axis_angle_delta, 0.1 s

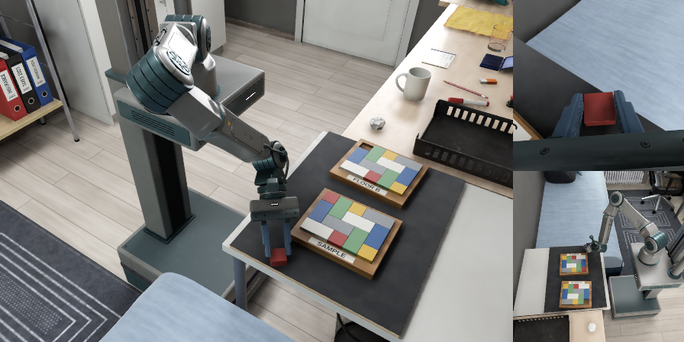R 498 -244 44, 50 -61 -62, -77 -64 0, 36. Base. Camera 797 -791 852, -41 62 -67, 84 55 0

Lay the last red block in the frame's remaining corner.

position: 0.0 0.3 2.6; rotation: -0.02 -0.07 1.00 0.3; gripper: 3.3
base: 0.0 0.0 0.0
